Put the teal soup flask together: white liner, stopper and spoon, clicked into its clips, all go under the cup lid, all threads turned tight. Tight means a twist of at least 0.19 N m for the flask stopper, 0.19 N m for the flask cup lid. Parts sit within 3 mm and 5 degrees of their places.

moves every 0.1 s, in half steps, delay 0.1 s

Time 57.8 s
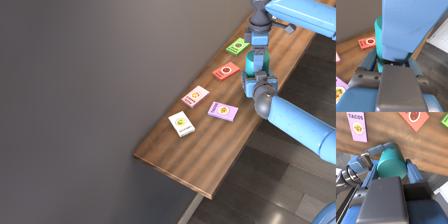C548 R554690469500600500537500593075e626643436 L554705471504534594600500496076e591660351

R500500500500616500500
R500500500500616500500
R500500500500616500500
R500500500500616500500
R500500500500616500500
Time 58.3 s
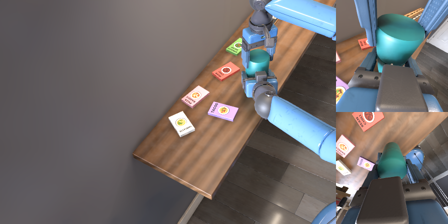C548 R554690469500600500600500507075e626643436 L554705471504534594600499496076e591660351

R500500500500616500500
R499500498500616500500
R499500498500616500500
R500500500500616500500
R500500500500616500500
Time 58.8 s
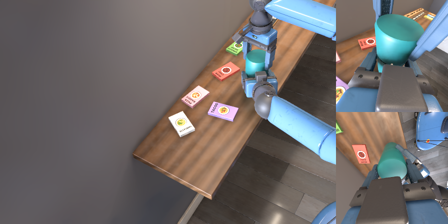C548 R554691469500600500551500414075e626643436 L554705471504534594600499496076e591660351

R500500500500616500500
R500500500500608500510
R500500500501568502500
hold
hold
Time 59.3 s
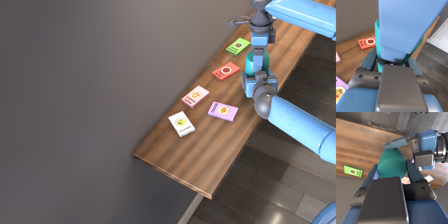C548 R554691469500600500478500402075e626643436 L554705471504534594600500496075e591660351

R499500498500500500500
hold
R502498499500492500500
R502498499500450500500
R502500499500406500500
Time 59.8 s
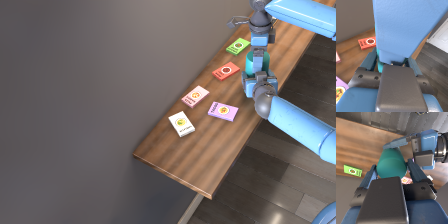C548 R554691469500600500486500401085e626643436 L554706471504534594600500496075e591660351

R500500500500388500500
R500498500500386500500
R500498500500386500500
R502500499500384500500
R502500499500384500500
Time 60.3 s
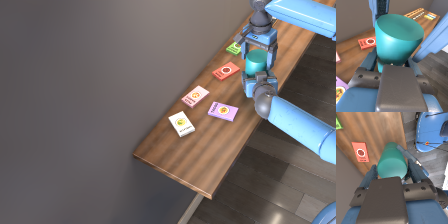C548 R554691469500600500586500449085e626643436 L554706471504534594600500496075e591660351

R500498500500384500500
R500498500500386500500
R502500499500386500500
R502500499500384500500
R500498500500384500500
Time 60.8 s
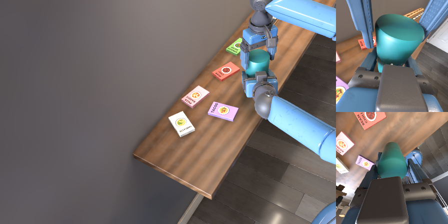C548 R554691469500600500589500545085e626643436 L554706471504534594600500496075e591660351

R500498500500386500500
R501500497500386500500
R501500497500384500500
R500498500500392500479
R500498500500434500500
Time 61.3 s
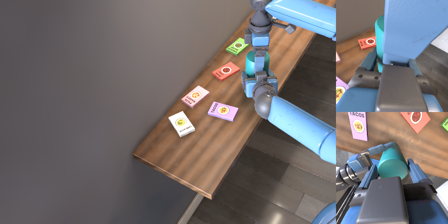C548 R554691469500600500500500600085e626643436 L554706471504534594600500496075e591660351

R500500500500478500500
R502500499
hold
hold
R502498499500508500500
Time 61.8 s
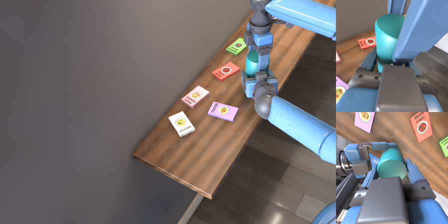C548 R554691469500600500481500598076e626643436 L554705471504534594600500496075e591660351

R502500499500548500500
R501500497500592500500
R501500497499612498500
R501500497499614498500
R501500497500614500500
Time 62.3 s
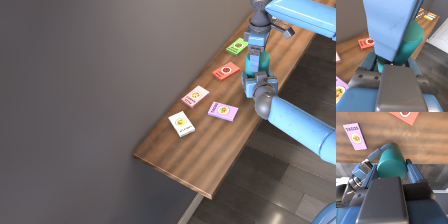C548 R554691469500600500558500582076e626643436 L554705471504534594600499496075e591660351

R501500497500614500500
R501500497500614500500
R501500497499614498500
R501500497497614499500
R501500497498614501500
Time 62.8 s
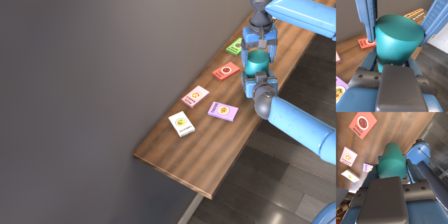C548 R554691469500600500599500486076e626643436 L554705471504534594600499496075e591660351

R501500497500614500500
R499500498499614498500
R499500498499614498500
R501500497500610500500
R501500497500588500500
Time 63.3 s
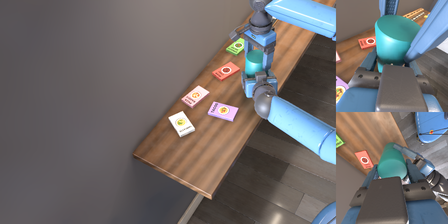C548 R554691469500600500534500406076e626644436 L554705471504534594600499496075e591660351

R499498498500560500500
R499498498498532501500
hold
hold
R499498498500504500510 L498498501500496500519
hold
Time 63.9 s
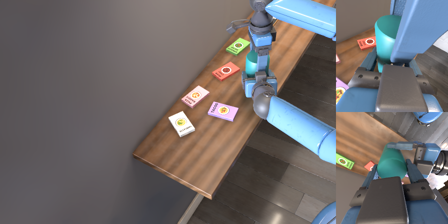C548 R554691469500600500508500400076e626643436 L554705471506534594600499494075e591660351

hold
hold
R500496500 L502500495
R500480500 L500494482
R500462500 L499488467
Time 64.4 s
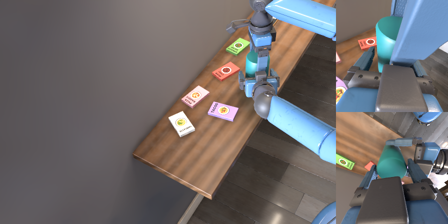C548 R554691469500600500507500400086e626643436 L554705471504534594600499496094e591660351

R505444497503500505500 L500484451
R513434494504500513500 L497480441
R529434486509500522500 L485476434
R542438481514500529500 L472476431
R542456481512500523500 L461482430
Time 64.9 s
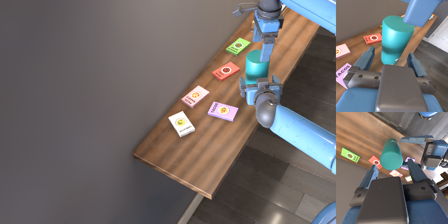C548 R558674467487599506506507400086e635650432 L551700455504534594600499496094e599662339

R531478487506500517500 L455488433
R515494495 L463494449
L473498469
L484500486
R500500500
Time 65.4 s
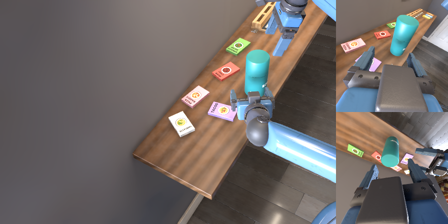C548 R564670465476597510505512401086e641653430 L542697441504534594600499496094e601662336

hold
hold
hold
hold
hold
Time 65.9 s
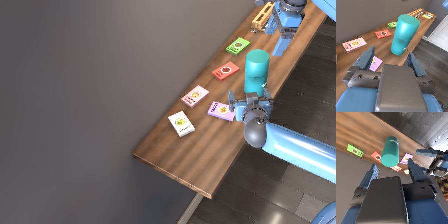C548 R564669464476597510505512401086e641653430 L542697441504534594600500496094e601662336

hold
hold
hold
L502498499
hold
hold
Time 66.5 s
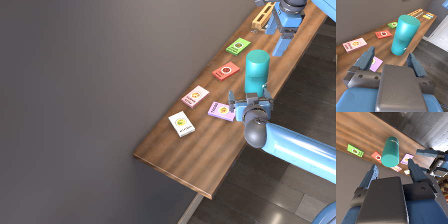C548 R564670464476597510505512401086e641653430 L542697441504534594600500496094e601662336

hold
hold
hold
hold
hold
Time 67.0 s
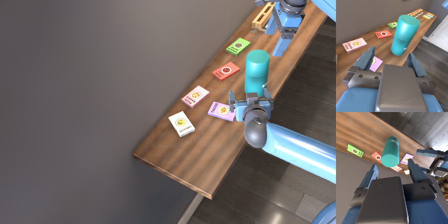C548 R564670464476597510505512401086e641653430 L542697441504534594600499496094e601662336

done
